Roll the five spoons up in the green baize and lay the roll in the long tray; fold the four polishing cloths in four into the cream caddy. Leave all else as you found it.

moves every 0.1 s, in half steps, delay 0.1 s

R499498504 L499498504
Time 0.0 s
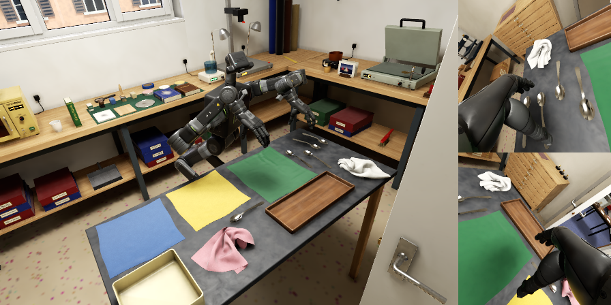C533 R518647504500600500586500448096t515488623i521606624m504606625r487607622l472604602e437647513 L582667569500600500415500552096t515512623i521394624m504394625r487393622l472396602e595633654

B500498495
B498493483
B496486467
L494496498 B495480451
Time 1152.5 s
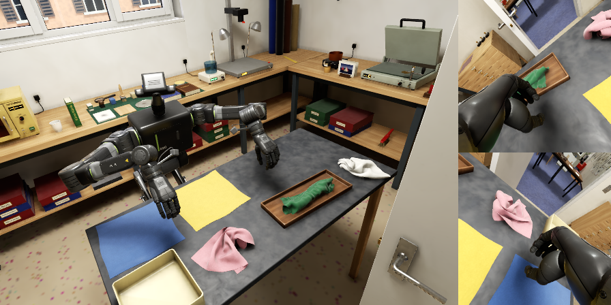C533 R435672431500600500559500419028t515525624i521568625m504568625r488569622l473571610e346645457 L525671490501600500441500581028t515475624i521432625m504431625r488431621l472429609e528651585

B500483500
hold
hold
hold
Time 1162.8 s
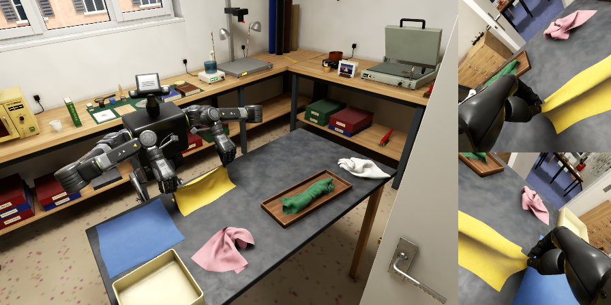C533 R430675467500600500559500419000t514544624i520554627m504543623r488547621l472549609e345643452 L483675506500600500441500581000t515457624i521446627m505458623r487453622l472452609e522651579

R491452514t505533482 L491452512e496458505
R494464511i498476489 L494464511e497468507
R495476507 L495476507e498478506
R496488505 Le499486504
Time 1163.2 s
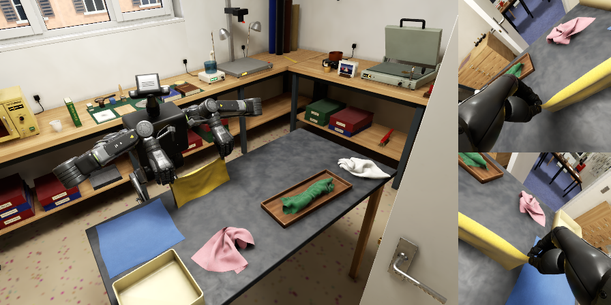C533 R428666469500600500559500419000t514547623i522554627m503543623r488547621l472549609e346638453 L481666508500600501441499581000t515457624i521446627m505458623r487453622l472452609e521642580

hold
L499498502
hold
hold
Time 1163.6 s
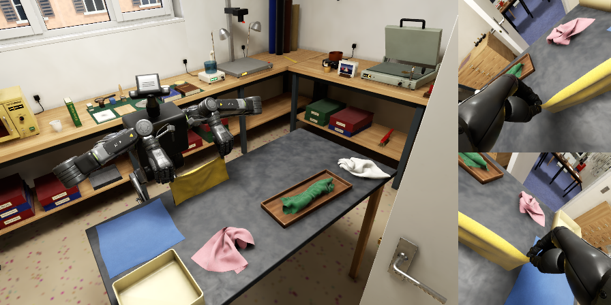C533 R428666469500600500559500419000t514549622i523554627m503544623r488547622l472549609e346638453 L481666508500600501441499581000t515457624i521446627m505458623r487453622l472452609e521641581

R499498502
hold
hold
hold
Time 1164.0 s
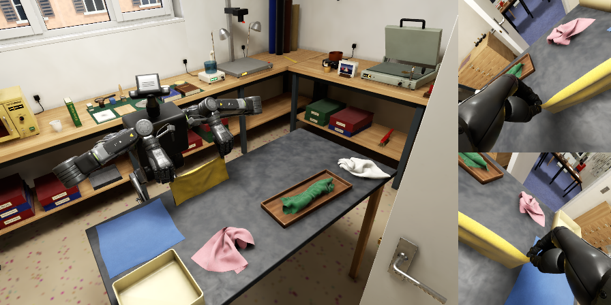C533 R428666470500600500559500419000t514550622i523554627m503544624r488547622l472549609e346638453 L481666508500600501441499581000t515457624i521446627m505458623r487453622l472452609e521641581

hold
hold
hold
Rt505524485
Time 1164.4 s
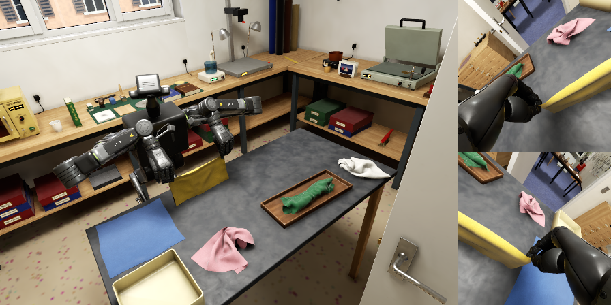C533 R428666469500600500559500419000t514555620i523553626m503545624r488547622l472549609e346638453 L481666508500600501441499581000t515457624i521446627m505458623r487453622l472452609e521641581

Rt506519488
Ri497482491
hold
hold
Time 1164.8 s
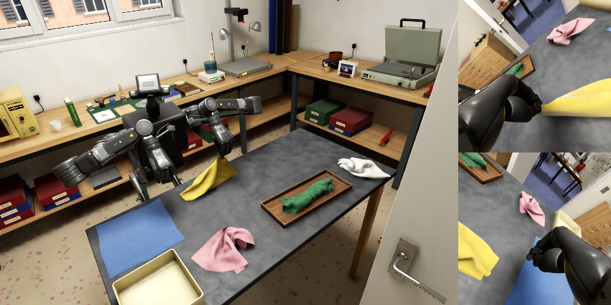C533 R428666469500600500559500419000t513557619i521549625m503545624r488547622l472549609e346638453 L481666508500600501441499581000t515457624i521446627m505458623r487453622l472452609e521641581

Rt502493503i499498499m501504501r500504500l501503500
hold
Rt503494503i499497499
Rt502501499i500492498m501500500
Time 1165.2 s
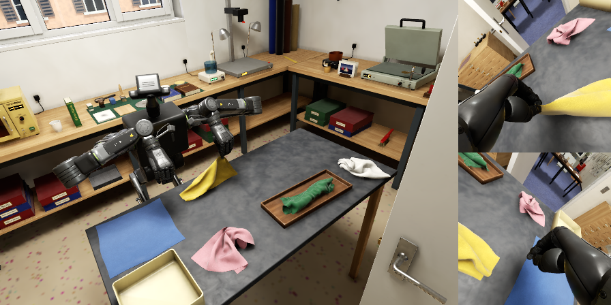C533 R428666469500600500559500419000t514556619i522551626m504547624r488550621l473552609e346638453 L481666508500600501441499581000t515457624i521446627m505458623r487453622l472452609e521641581

Rt501497500i500494498m500501500
Rt499490502i500498499m500503501
Rt498488503i499500500m499504502
Rt498491502i501500500
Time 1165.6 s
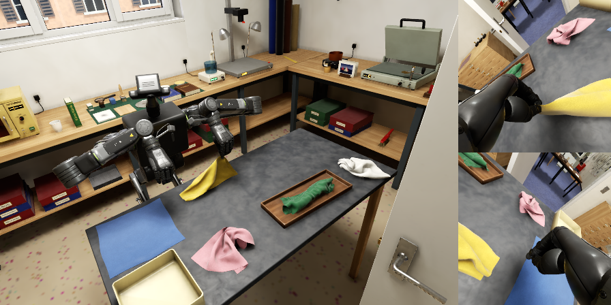C533 R428666469500600500559500419000t514554619i523550626m504546623r488551622l473552609e346638453 L481666508500600501441499581000t515457624i521446627m505458623r487453622l472452609e521641581

Rt498493501i501500500
R497498501t498491502i501501501m499506503r500502500l499502501 L497496501
R496498499501500498500t497482503i502508502m498512503r499509501l499508501 L498490499498500499500
R493500495503500497500t496472504i502519504m498518504r500517501l498516501 L495480496497500497500
R488502491504500495500t496468503i503523504m498522503r500514500l500518500 L495470492493500495500
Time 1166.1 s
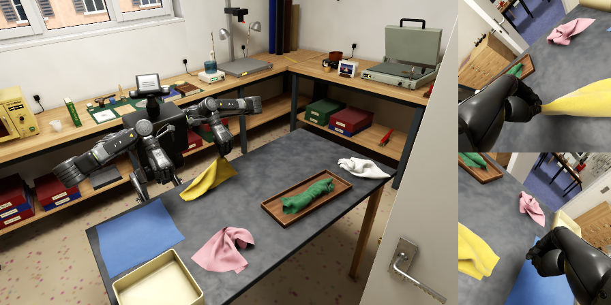C533 R428666469500600500559500419000t515552617i524549625m504546623r487553622l472555610e345638453 L481665508500600500441500581000t515457624i521446627m505458623r487453622l472452609e521641580

R484504485505500493500t498478502i500516502m500514500r501509499 L492460488491500495500
R481506482505500491500t501490500i498508499m500510499r500505499l501507499 L493450485491500495500e489458496
R482506480506500489500t502497502i497505499m500506500r500505500 L491444484490500492500e485452494
R481504482506500489500i498503498m501504500 L489442483490500492500e484454492
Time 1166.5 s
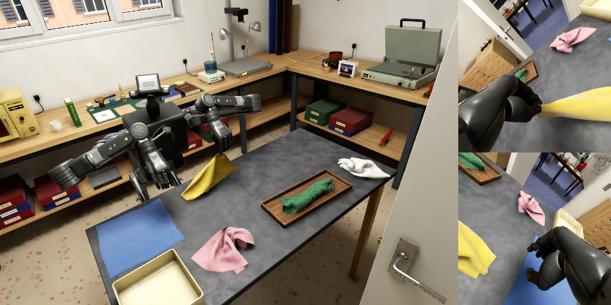C533 R425667467504600503559500419032t511522621i525570629m502567626r488568621l472572610e339641453 L480658505503600496441505581000t515457624i521446627m505458623r487453622l472452609e519636579

R481506482508500490500t502501502i498501498 L491444484490500492500
R482506480509500488500 L494442483488500491500
R482508480509500488500m501500500 L494444483488500491500
R483504483508500490500i499500499 L494442483488500491500
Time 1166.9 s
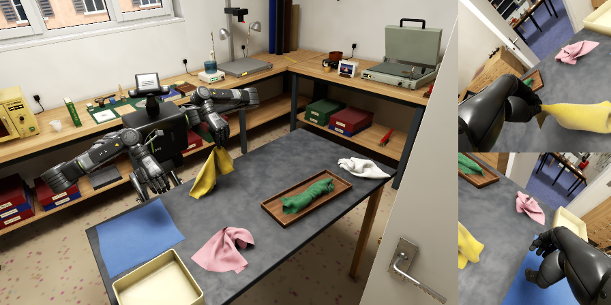C533 R422669463512599509559500419036t513521623i523572627m503571626r487572622l472573609e330645454 L479647501509599489442514580000t515457624i521446627m505458623r487453622l472452609e516628577

R485504484506500489500 L493442485489500494500
R487504484506500489500t501501501i499499499 L494442487489500494500
R487506484508500490500 L496444488490500492500
R487504484508502490500 L497442486488500491500
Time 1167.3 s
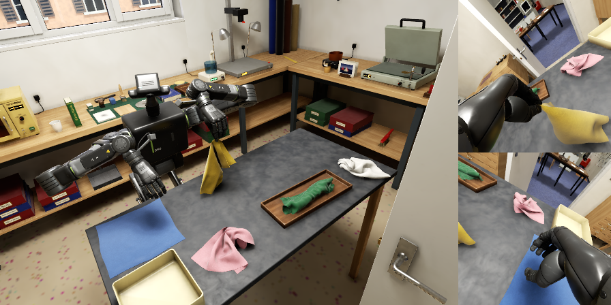C533 R419670459519597513559500419035t514522624i522572626m504571626r487572622l472573609e322649456 L478636497513597482442522579000t515457624i521446627m505458623r487453622l472452609e513623574

R487504484508502490500 L497446486488500491500e484474496
R488502487506500489500 L496450488489500494500
R491502490505500491500 L498460493491500495500
R493500495 L498470495
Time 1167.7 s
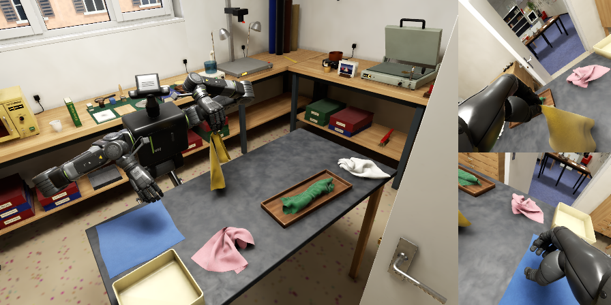C533 R417671456526595519558500419034t515523624i521571626m504571626r487572622l472573609e315653459 L477625494519595475444532577000t515457624i521446627m505458623r487453622l472452609e510618572

R496500499501500498500 L500482500496500499500
hold
hold
R501498503 L501498503
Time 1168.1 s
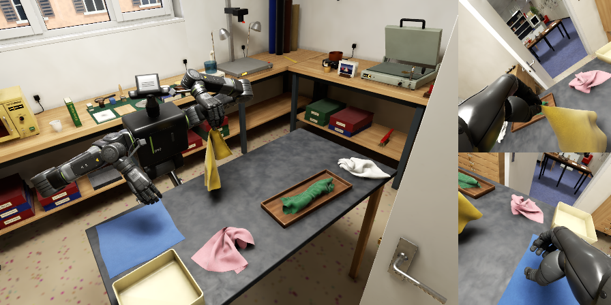C533 R416672455528594520558500419034t515523624i521571626m504571626r487572622l472573609e314653460 L477622493520594473444534576000t515457624i521446627m505458623r487453622l472452609e509617572

hold
hold
hold
hold
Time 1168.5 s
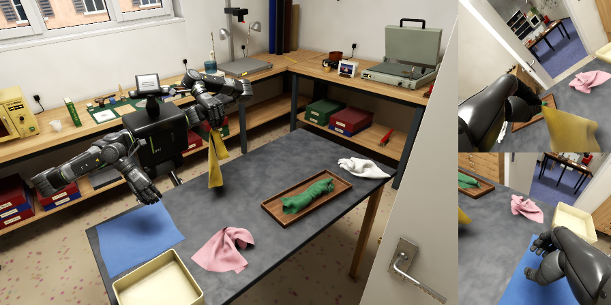C533 R416672455528594520558500419034t515523624i521571626m504571626r487572622l472573609e314653460 L477622493520594473444534576000t515457624i521446627m505458623r487453622l472452609e509617572

hold
hold
R500498504 L500500504
hold
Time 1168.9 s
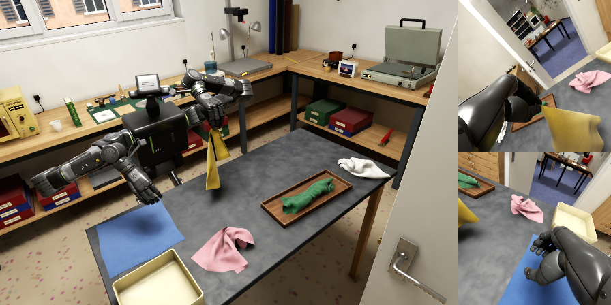C533 R416672455528594520558500419034t515523624i521571626m504571626r487572622l472573609e314653460 L477622493520594473444534576000t515457624i521446627m505458623r487453622l472452609e509617572

hold
hold
hold
hold
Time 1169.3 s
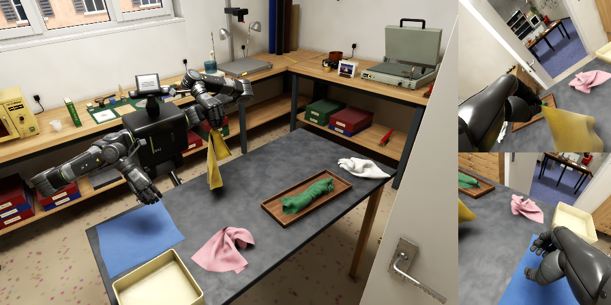C533 R416672455528594520558500419034t515523624i521571626m504571626r487572622l472573609e314653460 L477622493520594473444534576000t515457624i521446627m505458623r487453622l472452609e509617572

hold
hold
hold
hold
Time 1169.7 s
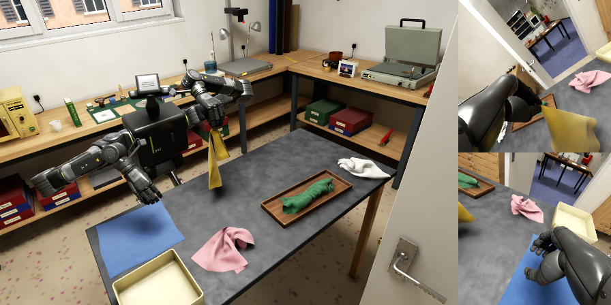C533 R416672455528594520558500419034t515523624i521571626m504571626r487572622l472573609e314653460 L477622493520594473444534576000t515457624i521446627m505458623r487453622l472452609e509617572

hold
hold
hold
hold
